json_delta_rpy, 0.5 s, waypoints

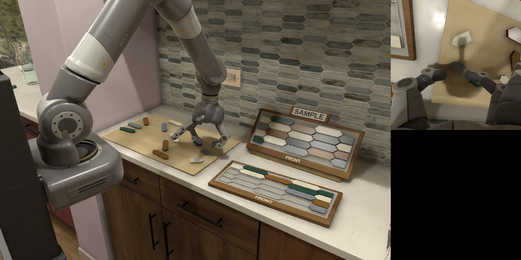R 551 36 52, -3 7 -100, -42 91 7, 37, tips 0 -31 158, 30 125 157, 0 29 161, -30 124 157. Base. Camera -142 -779 620, 56 71 -43, 78 -63 -3

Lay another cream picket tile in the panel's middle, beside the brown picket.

{"arm": {"position": {"x": -12.7, "y": 142.7, "z": -1.4}, "rotation": {"roll": -0.9, "pitch": -0.2, "yaw": 35.6}, "thumb": {"thumb_x": 0.0, "thumb_y": -1.2, "thumb_z": 0.4}, "index": {"index_x": 0.0, "index_y": -0.6, "index_z": 0.2}, "middle": {"middle_x": 0.0, "middle_y": -0.4, "middle_z": -0.1}, "ring": {"ring_x": 0.0, "ring_y": 0.0, "ring_z": 0.2}}, "base": {"forward": 0.1, "left": 0.0, "turn_left": 0.1}}
